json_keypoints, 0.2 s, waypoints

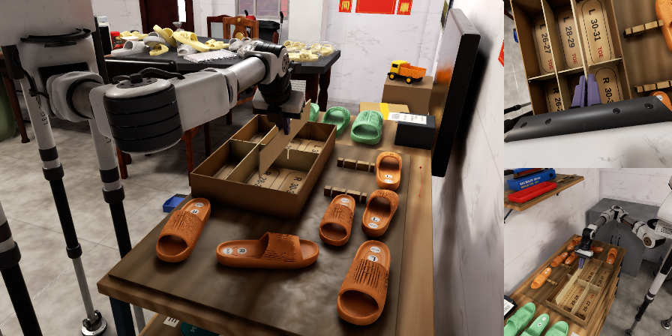R 557 358 147, -7 51 -85, 99 16 1, 2. Base. Camera 960 -475 513, -46 76 -46, 86 51 0
{"arm": {"points": [566.2, 296.6, 249.5, 546.5, 356.4, 146.8, 568.4, 359.9, 147.0]}, "base": [0.0, 0.0, 0.000]}

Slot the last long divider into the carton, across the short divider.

{"arm": {"points": [568.2, 293.1, 247.5, 549.6, 353.2, 144.8, 569.5, 356.3, 145.0]}, "base": [0.2, -0.4, 0.000]}
